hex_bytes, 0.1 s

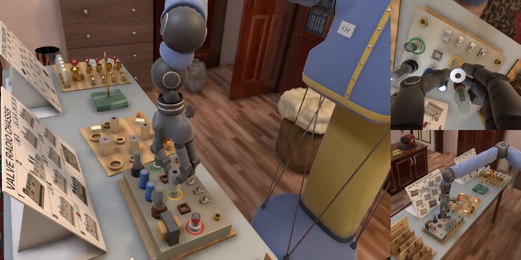R -15 520 589, 8 100 -4, 77 -8 -63, 19, tips 0 -20 175, 15 21 178, -15 22 178. Base. Camera 651, 4 55 83, 100 -8 0

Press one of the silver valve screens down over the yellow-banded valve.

7FF7F4825800800800F93800800800800800800800800800800800800
